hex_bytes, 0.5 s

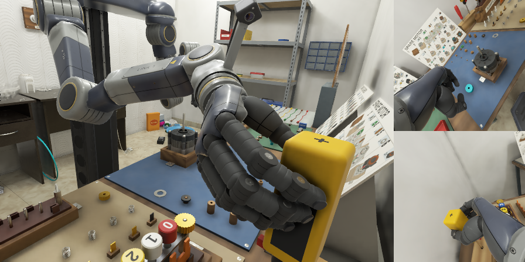R 96 89 156, 71 38 -59, -65 1 -76, 36, tips 15 21 124, 20 71 125, 4 71 125, -13 71 122, -28 68 109. L 20 189 830, 0 100 0, -53 0 84, 9, tips 17 -30 106, 18 -65 108, 6 -43 74, -10 -40 66, -21 -39 59. Base. Camera 332, 2 32 95, 100 -6 0

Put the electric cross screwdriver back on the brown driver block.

6F87F58627F781B7E7C8B800800800800800800800800800800800800800800800800800800800800800E7C800800800800800800800800800800800800800800800800800800
